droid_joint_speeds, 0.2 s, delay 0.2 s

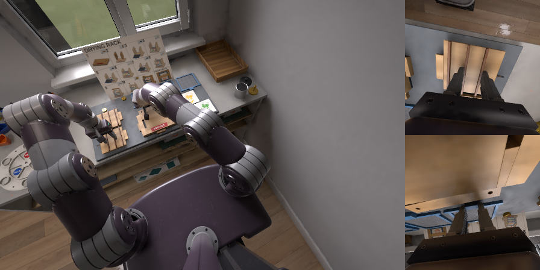R joints -23 76 3 54 -42 19 59, 688 21 39, 57 1 -82, -1 100 0, 27. L joints 7 58 6 81 1 36 -8, 536 247 48, 0 -1 -100, 0 100 -1, 39. Torso joints 704. Base. Camera 2 -26 781, 42 -20 -89, -43 -90 0

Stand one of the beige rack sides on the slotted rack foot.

[0.00, -0.21, 0.01, 0.16, 0.05, 0.02, -0.05, 1.00, 0.00, -0.16, -0.03, 0.08, 0.02, 0.11, -0.02, 0.69, 0.001, 0.000, 0.000, 0.00]
